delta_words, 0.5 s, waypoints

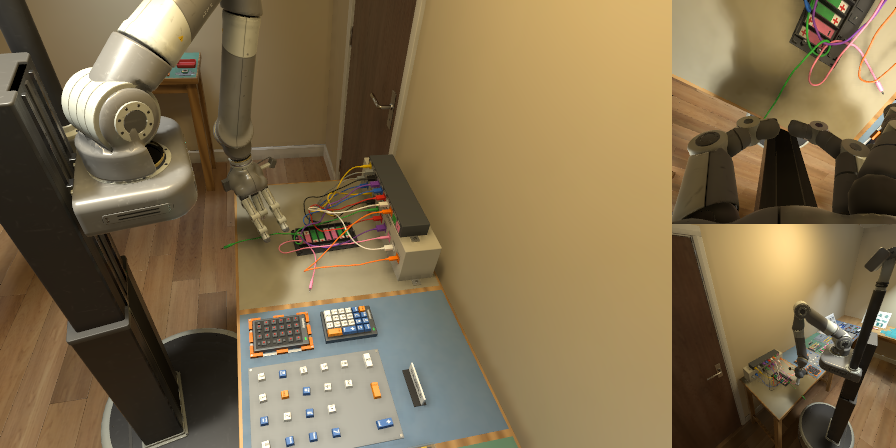R -190 787 877, 11 99 1, 62 -7 -78, 10, tips 0 -18 158, 30 125 156, 0 15 160, -30 125 157. Base. Camera 1716, 4 68 73, 100 -7 0

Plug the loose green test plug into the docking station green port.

R left 63 down 52 near 2 tipaway 3 cw 27 tipright 2 close 1t500500500i500501500m500500500r500500500 B500500500
